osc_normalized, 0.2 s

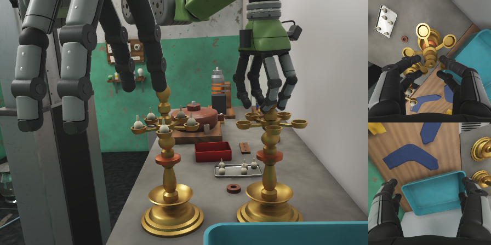R 385 -513 342, 0 0 -100, 0 100 0, 126, tips 18 -74 147, 18 74 147, -18 74 147, -18 -74 147. L 487 -138 253, 0 0 -100, 72 -69 0, 36, tips 19 27 147, 18 -25 146, -18 -24 146, -18 24 147. Base. Camera 540 -766 391, -31 91 -27, 95 31 -6

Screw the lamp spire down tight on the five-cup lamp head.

[0.000, 0.000, 0.000, 0.000, 0.000, 0.000, -1.00, 0.000, 0.000, 0.000, 0.000, 0.000, 0.000, 0.000, 0.000, 0.000, 0.000, 0.000, 0.000, 0.040, -0.023, 0.000, -0.004, -0.001, 0.640, 0.46, 0.000, 0.000, 0.000, 0.000, 0.000, 0.000, 0.000, 0.000, 0.000, 0.000, 0.000, 0.000, 0.000, 0.000, 0.000]
